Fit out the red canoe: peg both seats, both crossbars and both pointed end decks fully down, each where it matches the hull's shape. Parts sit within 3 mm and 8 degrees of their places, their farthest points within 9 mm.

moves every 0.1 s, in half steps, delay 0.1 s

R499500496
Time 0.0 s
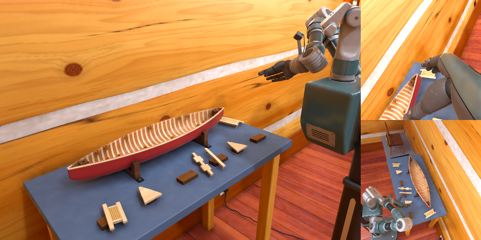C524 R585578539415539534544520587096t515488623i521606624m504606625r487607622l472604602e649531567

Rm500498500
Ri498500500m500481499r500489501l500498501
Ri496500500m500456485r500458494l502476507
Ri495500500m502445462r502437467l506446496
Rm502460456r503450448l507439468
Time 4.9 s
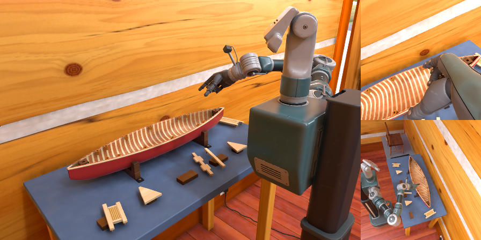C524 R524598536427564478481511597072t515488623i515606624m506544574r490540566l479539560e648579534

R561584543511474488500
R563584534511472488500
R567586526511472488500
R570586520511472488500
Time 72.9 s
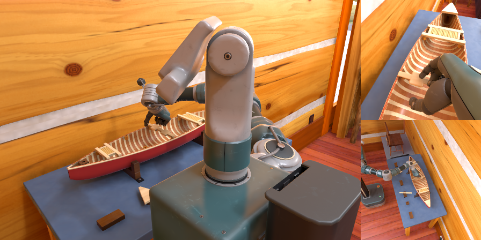C524 R463628531452582531573517566028t515517624i515576626m507543574r490540566l479539560e541574461

R495512503
R502512496
R502518496
R499526496
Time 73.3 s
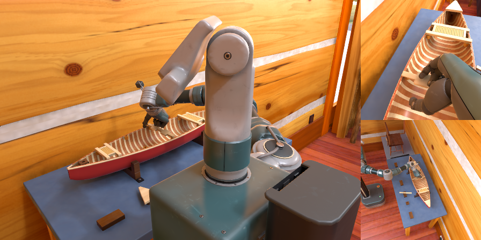C524 R463630532452582532573517566027t515517624i516575625m507543574r490540566l479539560e540575461

R498532497i499502500
R498540497
R497546495i498504500
Ri497506501
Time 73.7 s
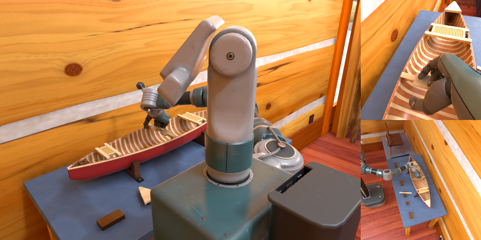C524 R463631533452581535573515566025t515517624i518571624m507543574r490540566l479539560e540576461

R494540495i497508501
R494522495i496509502
R494502495i495510502
R495476496i495509502
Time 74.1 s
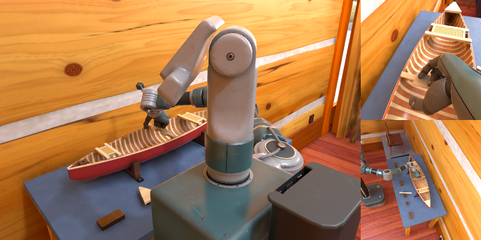C524 R463630532453581533573515567027t515517624i516575625m507543574r490540566l479539560e540576461

R498456497i495508501
R501458494i498503500
Ri501496499
Ri502494499
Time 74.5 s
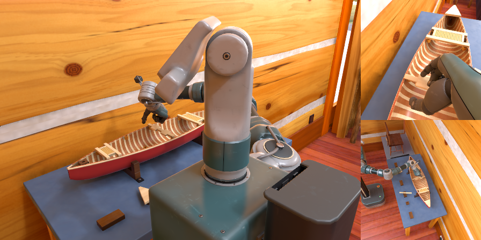C524 R462624532452582532573517566030t515517624i513581626m507543574r490540566l479539560e541573461

R499498498
Ri501498500
R500500497
R500514497
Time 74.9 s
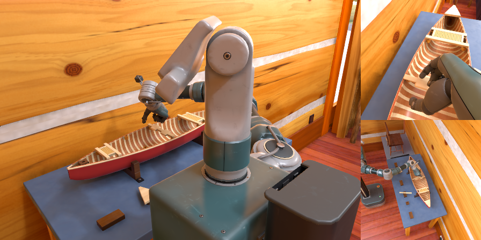C524 R462624532452582532573517566028t515517624i515576625m507543574r490540566l479539560e541573461

R500528497
R500528497
R500518497
R500514497
